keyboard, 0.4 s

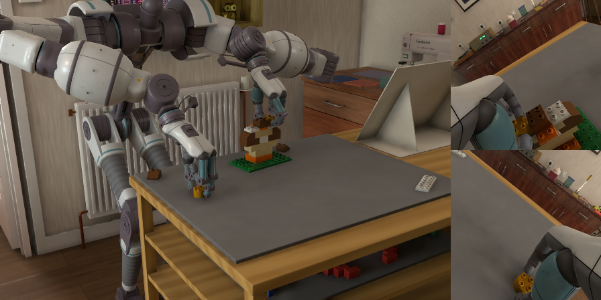R -76 512 1242, 0 100 -1, 64 -1 -77, 22, tips 21 28 153, 22 88 155, 9 54 92. L 119 430 1499, 2 100 -1, -61 2 80, 13, tips 24 -35 132, 26 -81 134, 9 -56 80. Base. Camera 546, -1 32 95, 100 2 0

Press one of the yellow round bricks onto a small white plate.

L> f9 x13
